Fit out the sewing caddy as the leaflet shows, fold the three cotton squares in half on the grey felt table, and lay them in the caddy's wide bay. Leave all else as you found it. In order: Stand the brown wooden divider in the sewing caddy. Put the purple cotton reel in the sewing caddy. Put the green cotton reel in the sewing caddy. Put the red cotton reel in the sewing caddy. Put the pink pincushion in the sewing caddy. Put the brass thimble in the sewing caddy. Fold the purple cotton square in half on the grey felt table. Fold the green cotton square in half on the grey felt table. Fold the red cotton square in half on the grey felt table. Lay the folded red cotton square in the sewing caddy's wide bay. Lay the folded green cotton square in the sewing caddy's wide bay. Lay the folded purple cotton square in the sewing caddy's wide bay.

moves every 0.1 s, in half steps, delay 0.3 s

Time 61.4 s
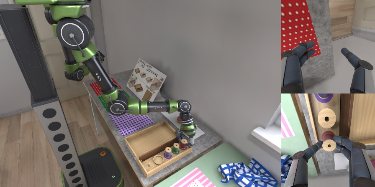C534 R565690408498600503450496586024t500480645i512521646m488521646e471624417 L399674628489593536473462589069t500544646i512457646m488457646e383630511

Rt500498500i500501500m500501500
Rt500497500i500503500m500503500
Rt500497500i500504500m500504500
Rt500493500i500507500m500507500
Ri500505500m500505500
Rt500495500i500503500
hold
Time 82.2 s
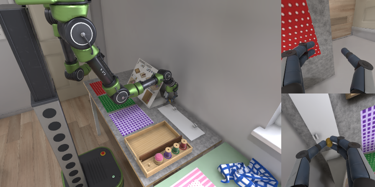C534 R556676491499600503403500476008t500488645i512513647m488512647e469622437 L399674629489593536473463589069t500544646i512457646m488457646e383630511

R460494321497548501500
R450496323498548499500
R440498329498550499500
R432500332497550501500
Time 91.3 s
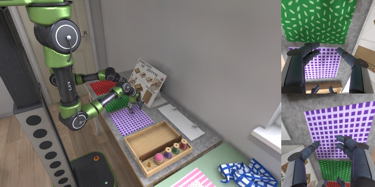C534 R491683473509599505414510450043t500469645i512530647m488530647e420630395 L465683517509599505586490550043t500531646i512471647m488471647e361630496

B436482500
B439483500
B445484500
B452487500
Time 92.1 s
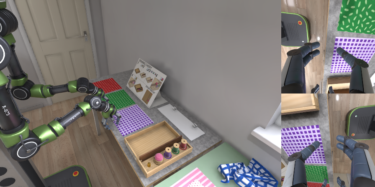C534 R455683435509599506414511450043t500469645i512530647m488530647e384630358 L429683480509599506586489550043t500531646i512471647m488471647e326630458

hold
hold
R520514513497500505500 L519514512497500505500 B499500500
R536526518494500512500 L533524519494500512500
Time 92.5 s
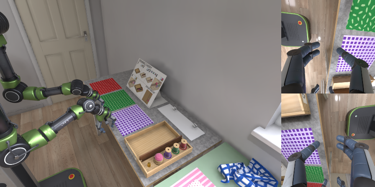C534 R450683430509599506414511450043t500469645i512530647m488530647e377630351 L424683475509599506586489550043t500531646i512471647m488471647e319630451

R560542531488500519500 L558542532488500519500
R581556544484500526500 L576556544484500526500
R594566553483500529500 L590566551483500529500
R594566553483502527500 L590566551483500529500
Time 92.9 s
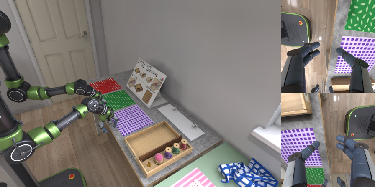C534 R454686433505600503414506450043t500469645i512530647m488530647e379630354 L427686477505600503586494550043t500531646i512471647m488471647e322630452

R574558540486502522500 L571558541486500522500
R550548526492500516500 L546548528492500516500
R524542510 L520542513
R509538505 L507538504
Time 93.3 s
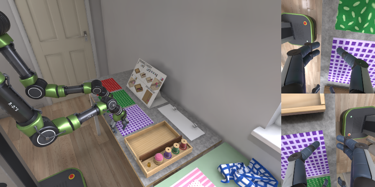C534 R468696441490599494414488450043t500469645i512530647m488530647e396628372 L441696485489599494586512550043t500531646i512471647m488471647e345628457

R502526501500500500500 L500526500
R498516499 L498516499
R486512493 L486514493
R474510484t500497501 L475512487
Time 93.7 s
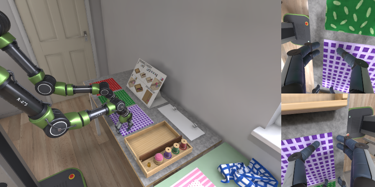C534 R473703443484598491415482451042t500470645i512530647m488530647e406624380 L446703488485598492585518549042t500530645i512471647m488471647e358624461

R462510478 L464512479t500503501
R455510474 L457512475
R449512472 L451514472
R452512471499500502500 L451516472498500504500t500496500
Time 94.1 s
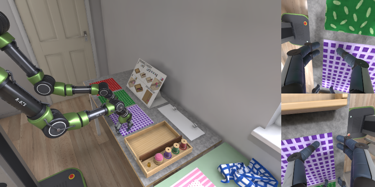C534 R472703443486599492415484451045t500468645i512530647m488530647e405624380 L445703487486599492585516550044t500532645i512471647m488471647e357624461

R456516472505500491500t500502501 L455518474504500493500t500494500
R461520475512500477500t500503501 L457522478513500480500t500493500
R465524477518500466500t500504501 L461526480518500469500t500492500
R466526478522500462500 L463526481521500464500t500491500
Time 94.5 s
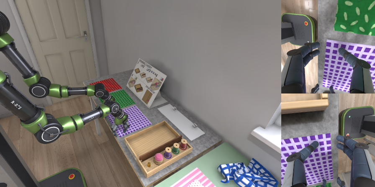C534 R466703439487599493414485450046t500466645i512530647m488530647e399627375 L440703484488599493586514550048t500536645i512471647m488471647e351627459

R470526480523500460500t500506500 L466526482523502460500t500491500
R473526482523500460500t500507500 L470526484523502460500t500490500
R478524486523500460500t500508499 L473526486523502460500
R480524487523500460500 L477526488523500460500t500490499
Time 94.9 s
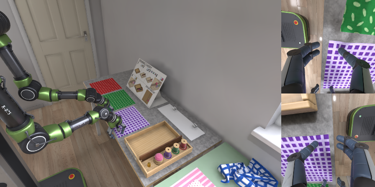C534 R462705437507600504414508450048t500465646i512530647m488530647e389630365 L436705482507600504586492550047t500535646i512470647m488470647e337630455

R480522490522500462500t500507499 L480524487522500462500t500489499
R482522491520498465500t500507499 L481524488520502465500t500489498
R484516492520498465500 L483518489519502467500t500489498
R486504493520498465500t500508498 L485506490520502465500t500489498
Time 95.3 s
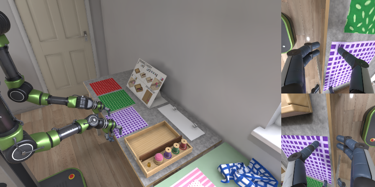C534 R460708435530594517418535454045t500467646i512530647m488530647e380630355 L433707481530594518581465547046t500534646i512470647m488470647e324630452

R487494495520498470500 L488496489518502469500
R489490499
R493490501508498488500
Rt500496501 Lt500501500
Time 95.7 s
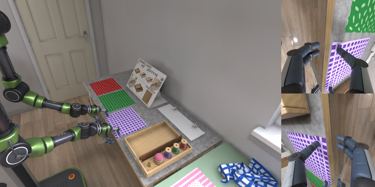C534 R459709434548584526427555459042t500470645i512530647m488530647e377630350 L432709480547584528572445542042t500529646i512470647m488470647e318630452

Rt500495501 L499498497t500507501
Rt500495501 Lt500508501
R498500499
hold
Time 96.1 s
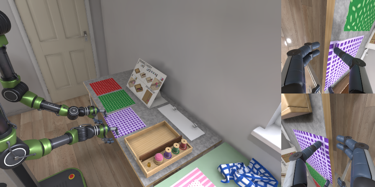C534 R458708434553579530431561461040t500473645i512530647m488530647e376630348 L431708480552579531569439540036t500524645i512470647m488470647e316630452

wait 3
L500498500
hold
hold
R497502496496500507500 L500502500495500504500
R496506495493500514500 L499506497493502510500
R496508495491500518500 L499508497490502515500
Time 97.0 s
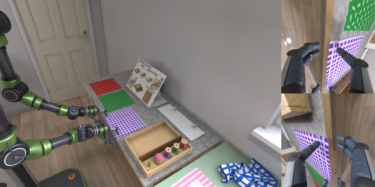C534 R458708434553579531432561461043t500469645i512530647m488530647e376630348 L432708480552579531569439540043t500531646i512470647m488470647e316630452

R496508498492500516500 L499508497490500515500
R496504498494500511500
L498504499496500507500
R495502497498500504500 L495504497
